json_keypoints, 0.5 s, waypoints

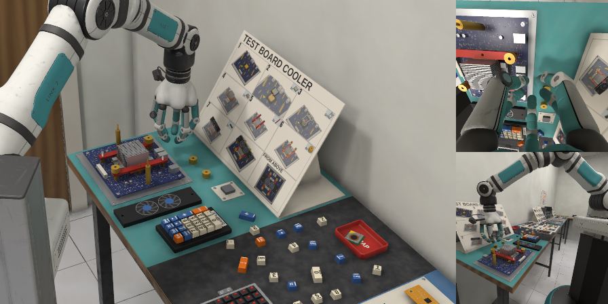R 625 -262 75, -7 6 -100, -34 -94 -3, 29, tips 0 -22 147, 21 -6 146, 13 18 147, -13 18 146, -21 -7 147. Base. Camera -953 -409 1085, 83 1 -56, 3 -100 4
{"arm": {"points": [634.2, -269.5, 194.5, 633.6, -239.1, 75.9, 617.1, -285.0, 74.2], "thumb": [0.0, -22.0, 146.6], "index": [21.1, -6.4, 146.3], "middle": [13.1, 18.3, 146.5], "ring": [-13.3, 18.3, 146.4], "little": [-21.2, -6.7, 146.6]}, "base": [0.0, 0.0, 0.000]}

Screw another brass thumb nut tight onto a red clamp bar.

{"arm": {"points": [616.4, -303.0, 176.8, 601.2, -281.8, 57.2, 628.5, -322.4, 56.5], "index": [21.2, -7.2, 146.3], "middle": [13.0, 18.2, 146.5], "ring": [-13.3, 18.4, 146.3], "little": [-21.2, -6.7, 146.7]}, "base": [-0.1, 0.1, 0.000]}
